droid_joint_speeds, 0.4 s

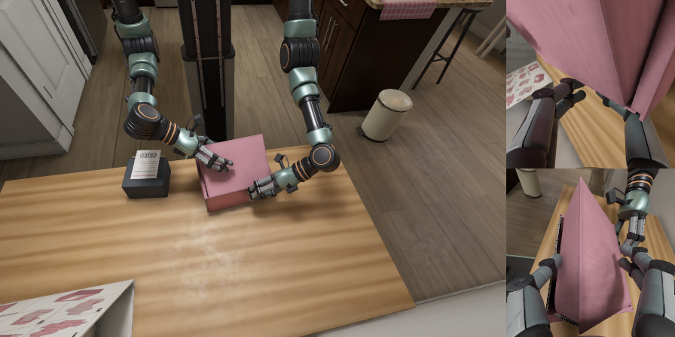R joints -9 -3 101 50 -83 -15, 407 -35 926, 15 80 -58, 95 5 32, 84, tips 0 -51 145, 12 50 147, -12 50 146. L joints 25 -1 48 50 -80 -97, 518 44 848, -3 -77 -64, -11 64 -76, 12, tips 0 15 145, 12 -14 147, -12 -14 147. Torso joints 851. Base. Camera 868 -95 1506, -56 19 -81, 24 97 6

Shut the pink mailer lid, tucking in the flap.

[0.15, 0.00, -0.15, -0.06, -0.18, 0.24, 0.35, 0.000, 0.000, 0.000, 0.000, 0.000, 0.000, 0.000, 0.000, 0.000, 0.00, 0.00, 0.01, 0.00, 0.00, 0.00, 0.91, 0.000, 0.000, 0.000, 0.000, 0.000, 0.000, 0.000, 0.000, 0.000, 0.000, 0.000, 0.000, 0.000]
